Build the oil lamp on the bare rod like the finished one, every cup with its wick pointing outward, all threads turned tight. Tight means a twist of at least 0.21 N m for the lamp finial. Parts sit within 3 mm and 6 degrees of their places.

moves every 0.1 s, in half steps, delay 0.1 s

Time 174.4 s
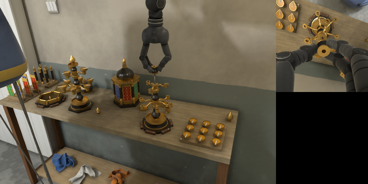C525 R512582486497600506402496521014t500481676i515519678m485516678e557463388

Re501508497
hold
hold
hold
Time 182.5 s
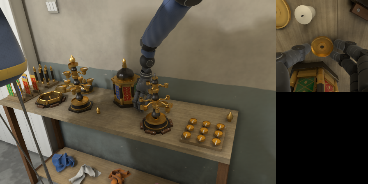C525 R496652527488599506442498419048t500463677i515536678m485531678e536501440

Ri500495500
Ri500495500m500501501
Ri500495500
Ri500495500
Ri500494500
Ri500499500m500499500
Rt500505499i500496499m500496499
Rt500509498i500494498m500494498
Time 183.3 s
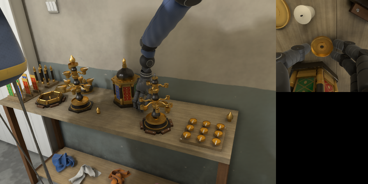C525 R496652527488599505442497419048t500462677i515534678m485532679e536501440

Rt500510497i500492498m500493498
hold
Rt500508498m500495499
Rt500504500i500496500m500498500
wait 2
R504502494
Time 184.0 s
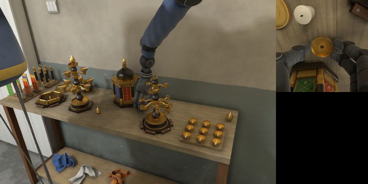C525 R496652527488599505442497419044t500464676i515532678m485530678e536502440

R513502489
R520502485
R520504485
hold
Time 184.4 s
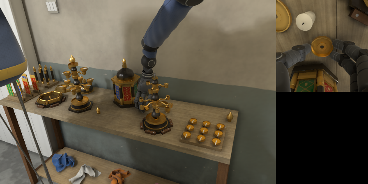C525 R499652526488599506442497419044t500464677i515533678m485530678e537501438

R504504494
R501504496
hold
Rt500503499i500497499
Rt500501500i500499500m500499500
Rt500499500i500501500m500501500
Rt500498500i500502500m500502500
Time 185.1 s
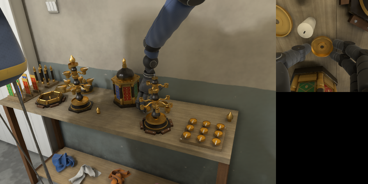C525 R500652525487599506442497419045t500464676i515533678m485530678e538501437

Rt500496500i500504500m500504500
Rt500495500i500505500m500505500
Rt500491501i500509501m500510500
Rt500490501i500510501m500508500
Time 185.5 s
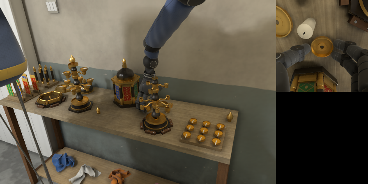C525 R500653525488599506442497419050t500462676i515535677m485535678e538501437

Rt500490501i500510501
R497502499t500492501i500508501
R497502499497500499500t500493501i500507501
R496500499496500493500
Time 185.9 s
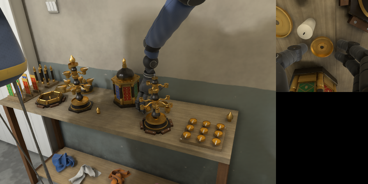C525 R500653524488599506442498419064t500455676i515543678m485541678e538501436

R496496501494500487500t500499500i500500501m500499500
R495494504492500484500t500506500i500495500m500496500
R495490504492500484500t500511498i500491499m500494499
R496492501496500489500t500510498i500492498m500494499
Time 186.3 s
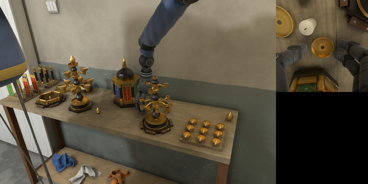C525 R500652525497600501442499419062t500456677i515542678m485539678e535500442

R497494499t500499500i500501500m500503500
hold
Rm500505501
hold
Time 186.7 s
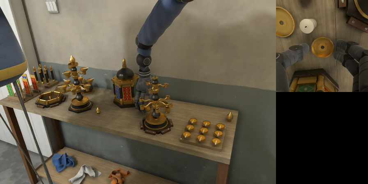C525 R500652525500600500442500419058t500459676i515540678m485539678e534499444

R496506501498500501500
R496512501496502501500
R497510499
R497504499498500501500
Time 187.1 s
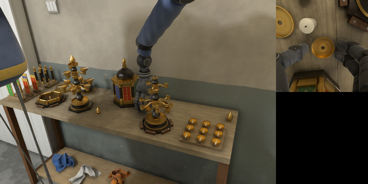C525 R500653525500600499441499419061t500458676i515541678m485541678e533500446

hold
Rt500499501
Rm500501500
Rt500498501
Rt500503500i500496500m500496500
Rt500505500i500495500m500495500
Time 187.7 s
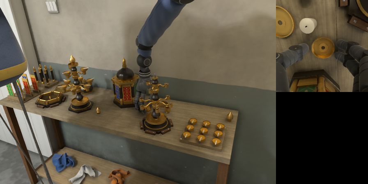C525 R500653525500600499441499419061t500458676i515541678m485541678e533500446

Ri500495500
R497502497i500495500m500495500
Rt500505500i500495500m500495500
Rt500505500i500495500m500495500
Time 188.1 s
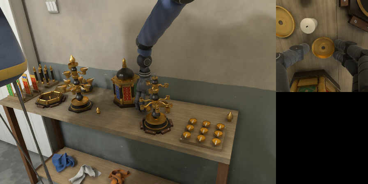C525 R501653525500600499441499419054t500460677i515536678m485537678e533500446

Rt500505500i500495500m500495500
Rt500505500i500495500m500495500
Rt500501500i500499500m500495500
Ri500499500m500499500
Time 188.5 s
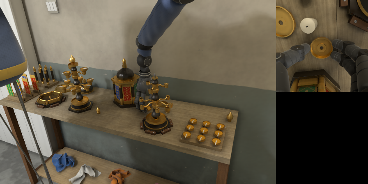C525 R501653525500600499441499419047t500462677i515531678m485532678e533500446

Rt500506499i500496499m500498499
Rt500510498i500493498m500495498
Rt500513497i500492498m500493498
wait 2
Ri500492498m500493499
R497498497
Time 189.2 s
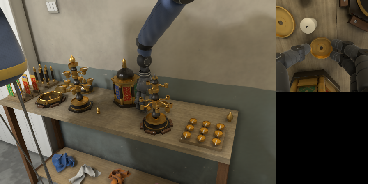C525 R501653525500600499441499419045t500463676i515530678m485530678e533500446

R497494497
R497488497
R497474499e503484501
R497460499e506472500
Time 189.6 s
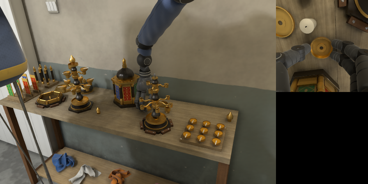C525 R500652525499600498441498419044t500463676i515530678m485531678e533500446

R495440497
R494426494
R491408486500502500500
R488398477500504500500
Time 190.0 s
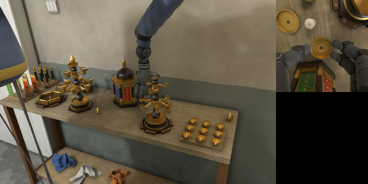C525 R500639524500600499441499419044t500463676i515530678m485531678e536491444

R485392469500506500500e526436466
R483392468498506501500e522434471
R484394465498506501500e522436465
R485398461498506501500e523442461
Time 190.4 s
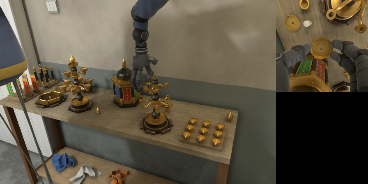C525 R497617518500600499438499421044t500463676i515530678m485530678e542477436

R490394459500506500500
R492404452498504501500
R501400447498504501500e521438444
R506412441498506501500e521444438
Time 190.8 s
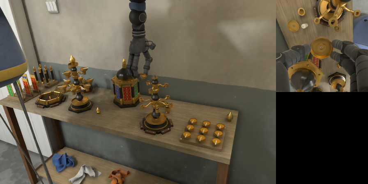C525 R496595508500600500435500424044t500463676i515530678m485531678e547465426

R507428447e517456444
R507446458
R503470478
hold
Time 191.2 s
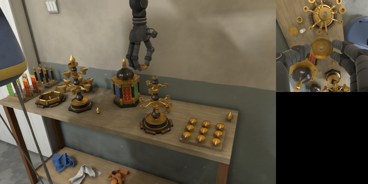C525 R498582498500600500433500425044t500463676i515530678m485531678e550454414

R496498501
hold
hold
hold
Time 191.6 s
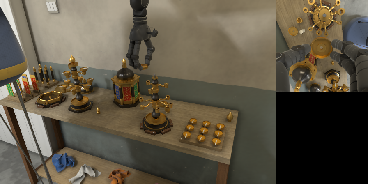C525 R498582498500600499433499425044t500463676i515530678m485531678e550453413

R497496497
R495496497
hold
hold
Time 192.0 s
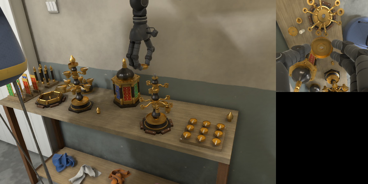C525 R498581497500600499433499425044t500463676i515530678m485531678e551453413

hold
R504498492
R514498485
R525500475
R535500465
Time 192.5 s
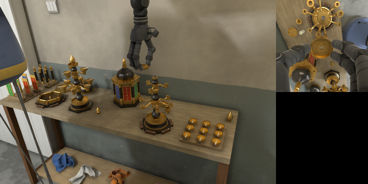C525 R500582496500600499434499425044t500463676i515530678m485531678e551453411

R539500459501500502500
R542500461
R532502468e510500454
R521502480
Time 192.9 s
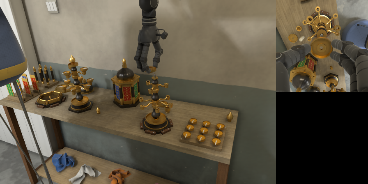C525 R508582488499600500433499425044t500463676i515530678m485531678e554455399

R508504491
R501508497m500492497
R496512499
R496510501
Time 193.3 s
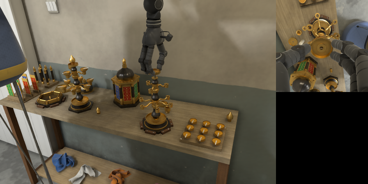C525 R511584485499600500433499425044t500463676i515530678m485530678e555455396

R497506499
hold
hold
hold
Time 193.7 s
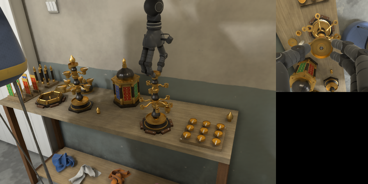C525 R512586485499600500433499425044t500463676i515530678m485530677e555456396

hold
hold
R496496501
hold
R496498501
R496498501
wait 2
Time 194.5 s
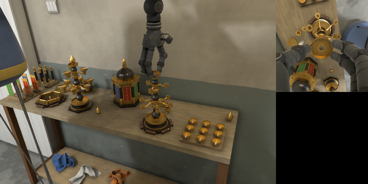C525 R511586485499600500433499425044t500463676i515530678m485530677e555456397

R496502499
R496510499
R497514499
R498512501
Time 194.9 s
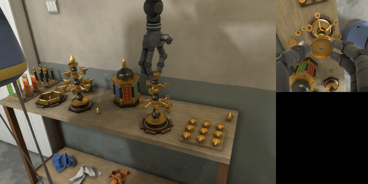C525 R511587485499600500433499425044t500463676i515530678m485530677e555457397

hold
hold
hold
hold
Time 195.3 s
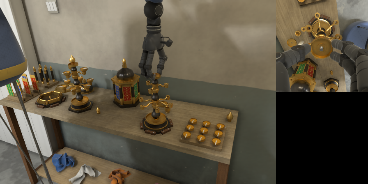C525 R511589486499600500434499425044t500463676i515530678m485530677e555458397

R496498499t500508498i500493498m500494499
Rt500503500i500498500m500498500
Rt500499500i500501500m500501500
Rt500498500i500502500m500502500
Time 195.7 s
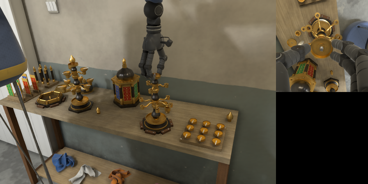C525 R511589485499600500433499425045t500463676i515531678m485530677e555458397

Rt500497500i500503500m500503500
Rt500496500i500504500m500504500
Rt500494500i500509500m500508500
Rt500497500
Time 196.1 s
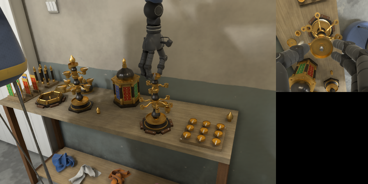C525 R511589486499600500433499425051t500460676i515534678m485534677e555458397

Rt500499500m500505501
Rm500503501
hold
hold
R502474499t500508500i500495500m500495500
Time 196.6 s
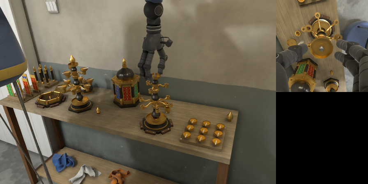C525 R511589485499600500433499425062t500457676i515541678m485541678e555458397

R513452500t500510500
R544454500t500505500i500495500m500495500e504474467
R576474500t500504500i500495500m500495500e504486467
R598502503i500495500m500495500e505502471
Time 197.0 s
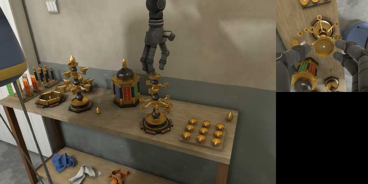C525 R516583485499600500434499425050t500464676i515537678m485537678e555454394

R602526503i500499500m500498500e504514482
R598542503t500506499i500496499m500496499
R592546505501500497500t500501500i500498500m500498500
R590550504t500504499i500495499m500495499
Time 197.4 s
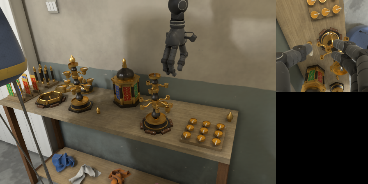C525 R537587486498600499434498425043t500467676i515533678m485533678e556456389

R590554504t500498500i500500501m500500501
R590556504m500501500
R588558504t500497501e499534517
R589558506e499534523
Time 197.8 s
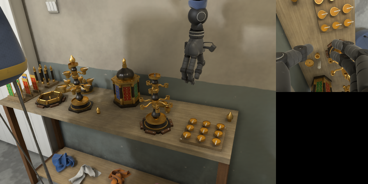C525 R557599487498600499434498425040t500468676i515531678m485531678e556462390

R586558505501500496500e496538531
R584558505
R583562504
R582562504
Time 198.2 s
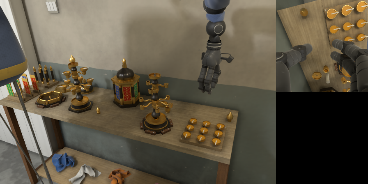C525 R576612488499600499434499425042t500466677i515532679m485531678e556469396

R582568504
R575572504
R566574503
R547568503
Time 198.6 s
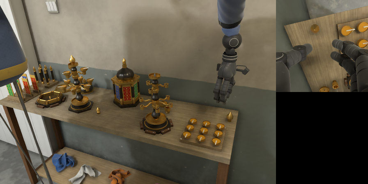C525 R592624489499600499434498425042t500466677i515532679m485532678e553480405

R528556501
R511532501
R500508500
hold
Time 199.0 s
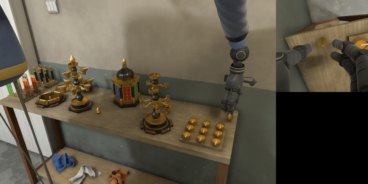C525 R602639489499600499434499425042t500466677i515532679m485532678e550490412

R496496499501500497500
hold
hold
R496516499
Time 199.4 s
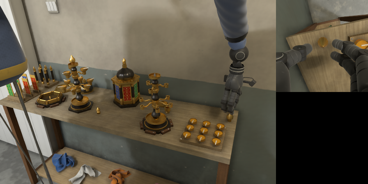C525 R602639489500600500434500425042t500466677i515532679m485532678e550490412

R497536499
R497542499
R497534499
R497526499
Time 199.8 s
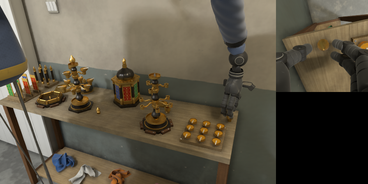C525 R602645489500600500434500425042t500466677i515532679m485532678e549495414

R496520499
R496510499
hold
hold
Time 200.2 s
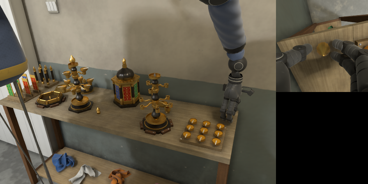C525 R602651489500600500434500425042t500466677i515532679m485532678e547499416

Rt500504500i500495499m500496500
Rt500505500i500494499m500495500
R497496499t500505500i500494500
Rt500505500i500495500m500495500
Rt500505500i500495500m500495500
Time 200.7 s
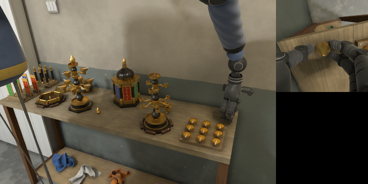C525 R602650489500600500434500425033t500471677i515527678m485527678e547499416

Rt500505500i500495500m500495500
Rt500505500i500495500m500495500
Rt500505500i500495500m500495500
Rt500500499i500499500m500495500
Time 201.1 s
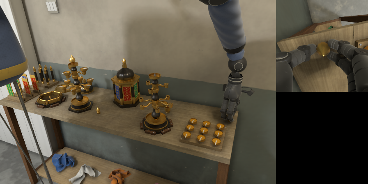C525 R602650489500600500434500425022t500477677i515521678m485522678e547499416

Rt500508497i500494498m500495498
Rt500517493i500488495m500489495
Rt500519493i500487495m500489495
Rt500516494i500488496
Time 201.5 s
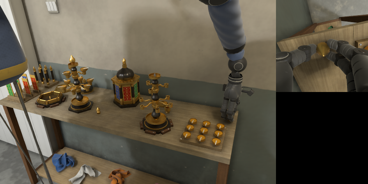C525 R602651489500600500434500425019t500478676i515520678m485520678e547499416

hold
Ri500487496m500488496
Rt500516494i500487495
hold
Ri500486495
Rt500517493m500487495
R497494499t500518493
Ri500485494m500486495
hold
Rt500519492
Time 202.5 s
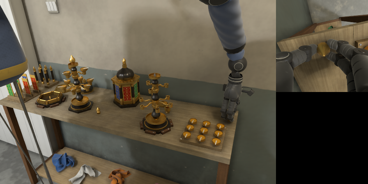C525 R602650489500600500434500425018t500479676i515520678m485520677e548499416

Ri500484494m500485495
Rt500520492
R497484499m500485494
R497464499t500521491i500483493m500484494e503480508
R489442498500496500500e511468488
R473428494500486500500i500482493e518466466
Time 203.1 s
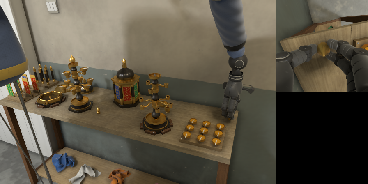C525 R602646489500600500434500425017t500480676i515520678m485520678e548496415

R460424488500470500500e522460459
R449430488498452501500e515448470
R441436486498440501500t500521491i500479492m500490497e513444477
R432440487499434503500e511452469
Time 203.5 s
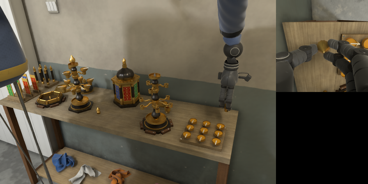C525 R594632487501600500456501410015t500480676i515521678m485514676e553484405

R429444484499434503500i500478491m500493497e510466461
R425446483499434503500e507464466
R424448481499434503500e506460473
R420446483498434501500e506474468
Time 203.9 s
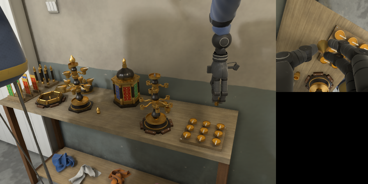C525 R579620483501600500503500400015t500480676i515522678m485514676e556474395

R420448483498436501500
R420448483499436503500
R422448482499436503500
R418448481499434503500
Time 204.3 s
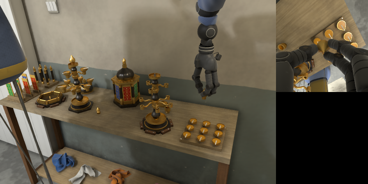C525 R563610480501600500548500412015t500480676i515522678m485514676e557466388

R418448483499434503500e502484474
R420446483498434501500e502492474
R420448481498436501500e500484481
R421446484501436502500e498466488
